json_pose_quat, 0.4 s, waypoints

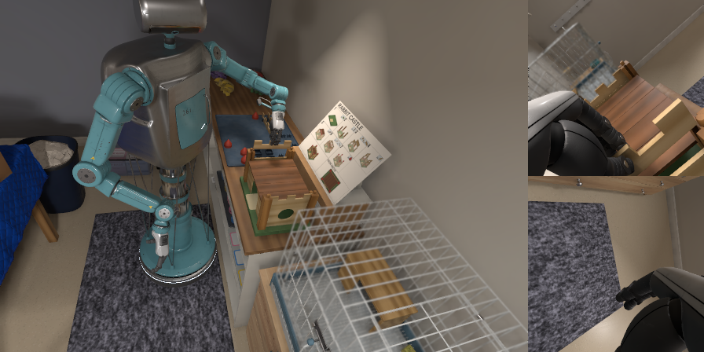R 156 -361 732, -53 -18 -83, 74 -57 -35, 96, tips 15 -12 123, 21 106 124, 4 106 125. L 404 214 1059, 1 -13 -99, -58 81 -11, 1, tips 15 -39 124, 21 -55 126, 5 -55 125. Base. Camera 678 -838 1774, -20 73 -65, 91 38 15
{"right": {"position": [0.156, -0.361, 0.732], "rotation": [0.051, -0.838, -0.459, 0.289], "gripper": 0.096, "thumb": [0.015, -0.012, 0.123], "index": [0.021, 0.106, 0.124], "middle": [0.004, 0.106, 0.125]}, "left": {"position": [0.404, 0.214, 1.059], "rotation": [0.015, 0.304, -0.950, 0.064], "gripper": 0.001, "thumb": [0.015, -0.039, 0.124], "index": [0.021, -0.055, 0.126], "middle": [0.005, -0.055, 0.125]}, "base": [0.000, 0.000, 0.000]}

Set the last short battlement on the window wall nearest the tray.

{"left": {"position": [0.403, 0.213, 1.056], "rotation": [0.017, 0.305, -0.950, 0.068], "thumb": [0.017, -0.055, 0.118], "index": [0.020, -0.045, 0.123], "middle": [0.005, -0.048, 0.122]}}
